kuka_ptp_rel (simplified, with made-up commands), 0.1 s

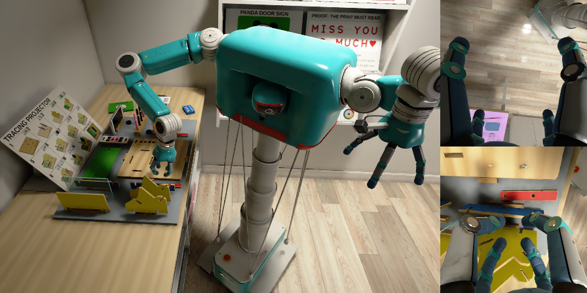R joints 61 54 -85 119 57 -81 1, 373 -246 131, 13 -16 -98, 16 98 -14, 32, tips 0 -23 123, 23 0 123, 0 23 123, -23 0 123. L joints 11 110 18 128 -57 99 -45, 265 390 464, 0 0 -100, 0 -100 0, 126, tips 0 73 123, 73 0 123, 0 -73 123, -73 0 123. Torso joints 601. Base. Camera 829 377 862, -61 -47 -63, -62 78 2

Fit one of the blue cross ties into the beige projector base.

R: PTP_REL {A1 -0.95, A2 -0.71, A3 -0.46, A4 -2.21, A5 -1.00, A6 1.38, A7 -0.81}
R: GRIP(32.0)
L: PTP_REL {A1 0.06, A2 -0.16, A3 0.09, A4 0.07, A5 -0.02, A6 0.16, A7 0.13}
